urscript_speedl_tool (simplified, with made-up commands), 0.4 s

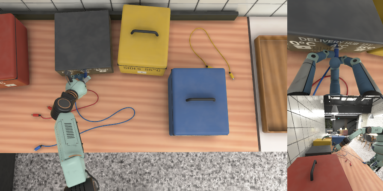R -264 1144 303, 19 67 72, 94 8 -32, 15, tips 0 -9 142, -7 14 139, 18 -11 95. Base. Camera 1192, 1 98 18, 100 -2 0

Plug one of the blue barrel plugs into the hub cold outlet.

speedl(in_tool([0.001, 0.003, 0.003, 0.03, -0.01, -0.03]), a=5)
rq_move(255)
set_thumb([0.000, 0.000, 0.000])
set_index([0.000, 0.000, 0.000])
set_middle([0.000, 0.000, 0.000])
set_base([0.000, 0.000, 0.000])
